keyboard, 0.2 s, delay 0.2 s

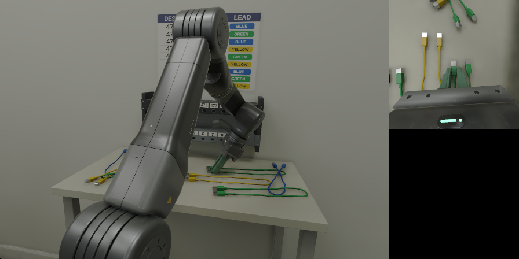R 86 325 810, -48 88 9, -1 -10 99, 13. Base. Camera 1144, 1 22 98, 100 -3 0

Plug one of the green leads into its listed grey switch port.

> r11 k1 e1 x13
